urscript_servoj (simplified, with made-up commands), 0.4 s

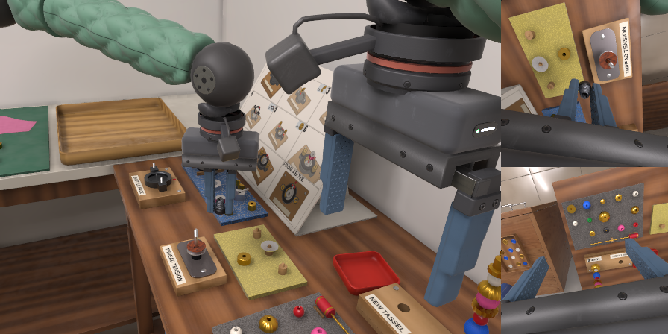R joints 117 39 -91 112 -64 97 -105, 636 -85 266, 0 0 -100, 0 100 0, 110. L joints 128 54 -121 121 109 -80 120, 645 255 104, -1 0 -100, -87 49 0, 18. Torso joints 467. Camera 424 -275 447, 41 80 -43, 90 -44 4
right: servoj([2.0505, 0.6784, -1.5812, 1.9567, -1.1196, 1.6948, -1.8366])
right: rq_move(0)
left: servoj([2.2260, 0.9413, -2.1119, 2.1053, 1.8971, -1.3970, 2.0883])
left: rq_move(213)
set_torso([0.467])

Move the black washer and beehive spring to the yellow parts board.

right: servoj([2.0515, 0.6796, -1.5805, 1.9600, -1.1192, 1.6944, -1.8345])
left: servoj([2.1542, 0.9197, -2.1535, 2.0594, 1.8262, -1.3264, 2.0630])
left: rq_move(226)
